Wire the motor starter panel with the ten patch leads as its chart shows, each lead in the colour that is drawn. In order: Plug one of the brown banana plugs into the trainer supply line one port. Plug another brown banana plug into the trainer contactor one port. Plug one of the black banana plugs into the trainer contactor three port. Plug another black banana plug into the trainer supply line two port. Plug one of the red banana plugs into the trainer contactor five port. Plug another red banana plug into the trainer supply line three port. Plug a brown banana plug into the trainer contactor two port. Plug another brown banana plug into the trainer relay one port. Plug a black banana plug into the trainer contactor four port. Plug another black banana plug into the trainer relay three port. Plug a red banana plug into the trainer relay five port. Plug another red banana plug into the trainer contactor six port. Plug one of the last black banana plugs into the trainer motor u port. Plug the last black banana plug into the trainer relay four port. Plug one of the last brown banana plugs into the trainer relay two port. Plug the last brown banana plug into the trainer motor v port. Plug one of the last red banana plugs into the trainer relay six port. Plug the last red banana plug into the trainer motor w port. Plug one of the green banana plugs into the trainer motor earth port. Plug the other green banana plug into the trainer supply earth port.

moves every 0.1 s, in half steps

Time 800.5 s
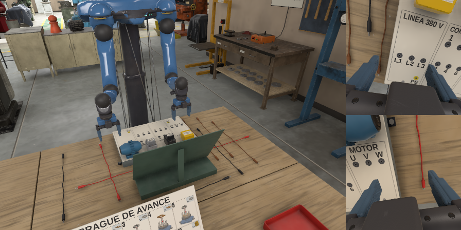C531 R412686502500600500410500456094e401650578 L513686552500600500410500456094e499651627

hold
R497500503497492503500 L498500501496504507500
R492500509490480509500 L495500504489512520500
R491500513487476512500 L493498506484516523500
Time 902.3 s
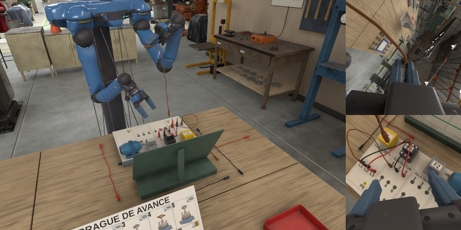C531 R469661524557579477464500407094e381657577 L471565518435535432502412452010e489614592

hold
hold
hold
hold
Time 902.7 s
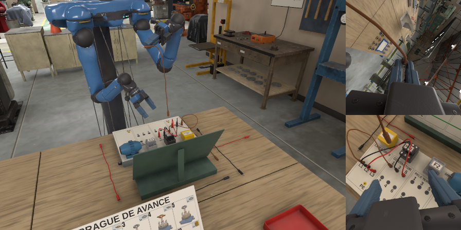C531 R469661524557579477464500407094e381657577 L471565518435535432502412452010e489614592

hold
hold
hold
hold
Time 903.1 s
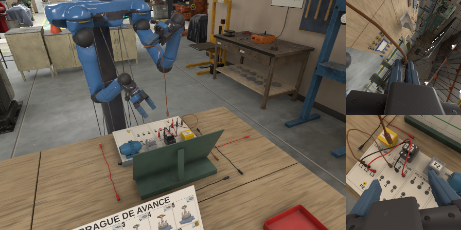C531 R469661524557579477464500407094e381657577 L471565518435535432502412452010e489614592

hold
hold
hold
hold
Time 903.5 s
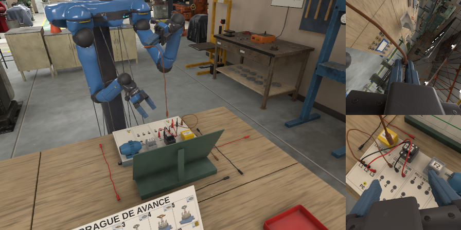C531 R469661524557579477464500407094e381657577 L471565518435535432502412452010e489614592

hold
hold
hold
hold
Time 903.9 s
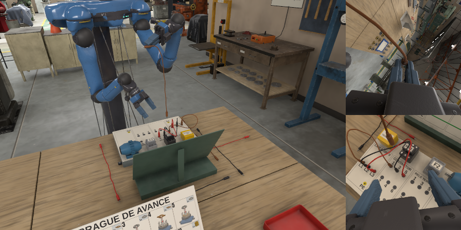C531 R469661524557579477464500407094e381657577 L471565518435535432502412452010e489614592

hold
hold
hold
R512500499500500500460
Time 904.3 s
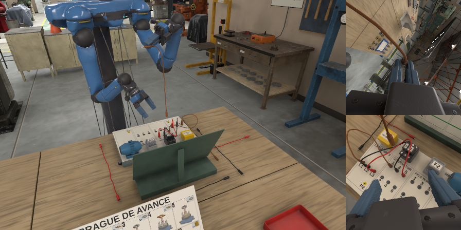C531 R469661524557579477464500407094e381657577 L471565518435535432502412452010e489614592

R528500496499500498460
R546498493498502499460
R560498491498502499500
R565498487498502499460
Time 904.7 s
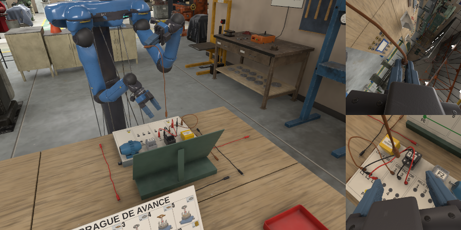C531 R479661523558578476463499407078e387657574 L471565518435535432501412452010e489614592

R561500487498500499472
R551498487
R540498486
R528498488
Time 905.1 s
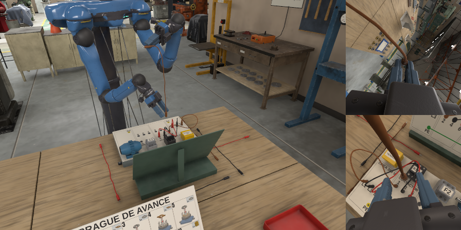C531 R491661520558578475463498407050e396654569 L471565518435535432502412452010e489614592

R519498493
R510498497
hold
hold
hold
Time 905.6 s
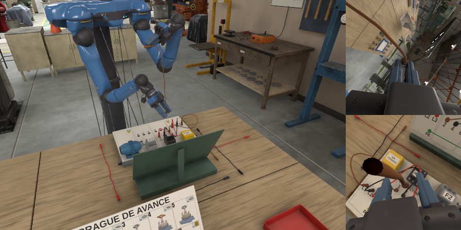C531 R493661519558577475463498407050e398654568 L471565518435535432502412452010e489614592

hold
hold
R498500501
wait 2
R496498501498502499460
R492496502493502498460
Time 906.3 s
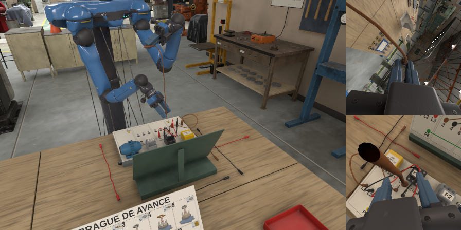C531 R492661519559577474462497408050e397654568 L471565518435535432502412452010e489614592

R494496502495500497460
hold
R500500500500500500463
hold
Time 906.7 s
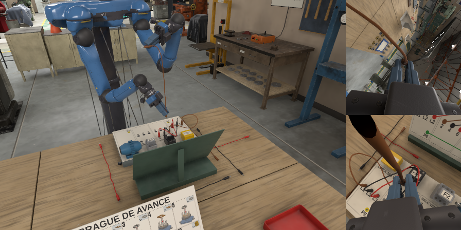C531 R492660519559576473462496408011e396654569 L471565518435535432501412452010e489614592

hold
L502506499499500498500
L510534491496500485500
L522568483494500471500
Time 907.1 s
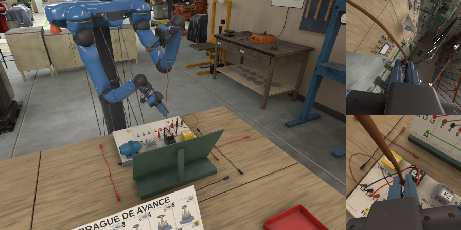C531 R492661519559576473462496408010e396654569 L473571516438539432494411455010e488615593

L531596478495502460500
L536610481494504452500
L537618485498508449500
L537620491501512448500
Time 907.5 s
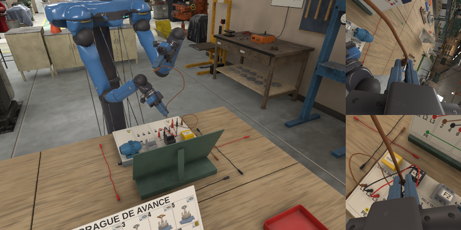C531 R492661519559576473462496408010e396654569 L481596512452557433460418459010e485622597

L535622500504516449500
L533622507508520450500
L534622515513524451500
R496500499502500499500 L535620521515528452500
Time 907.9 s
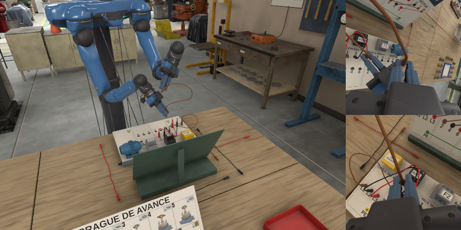C531 R492661519559576473462496408010e396654569 L489624514467577445427443464010e480629601

R479506498512500507500 L534620525518532455500
R458512498525502514500 L532620530524534460500
R443516496535502519500 L526616538525536466500
R435522498540500524500 L518614547525534470500
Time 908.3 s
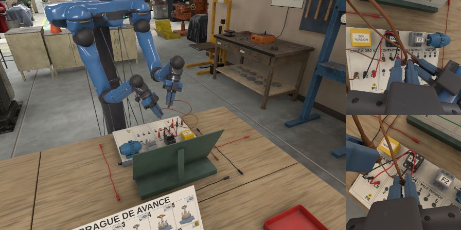C531 R482664518550586489461511409010e397654566 L495650522480592466406472480011e477634604

R437536497545498525500 L506608557521528477500
R446550495543496521500 L492602567516520483500
R467570495527498513500 L481594570505512488500
R487586498505502503500 L473590566491506492500
